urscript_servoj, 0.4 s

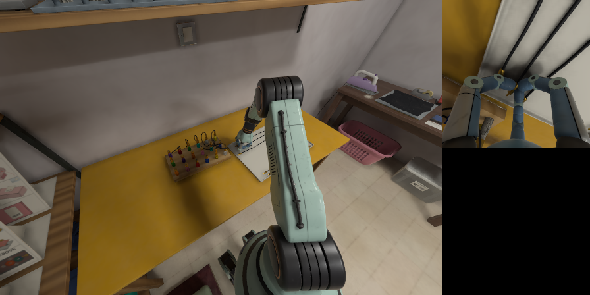R joints 32 46 88 20 40 132, 475 -277 11, 9 12 -99, -100 0 -9, 4, tips 0 -11 131, 8 7 131, -5 8 130. Torso joints 266. Base. Head -34 49. Camera 38 166 713, 55 -37 -75, -56 -83 0
servoj([0.5663, 0.8065, 1.5286, 0.3559, 0.7054, 2.2967])
rq_move(247)
set_thumb([0.000, -0.011, 0.131])
set_index([0.008, 0.007, 0.131])
set_middle([-0.005, 0.008, 0.130])
set_torso([0.266])
set_base([0.000, 0.000, 0.0000])
set_head([-0.5945, 0.8515])

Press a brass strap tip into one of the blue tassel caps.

servoj([0.5412, 0.5097, 1.8499, 0.5055, 0.3875, 2.1636])
rq_move(255)
set_thumb([0.000, -0.002, 0.127])
set_index([-0.002, -0.001, 0.123])
set_middle([0.002, -0.001, 0.123])
set_base([0.000, 0.000, -0.0001])
set_head([-0.5931, 0.8514])
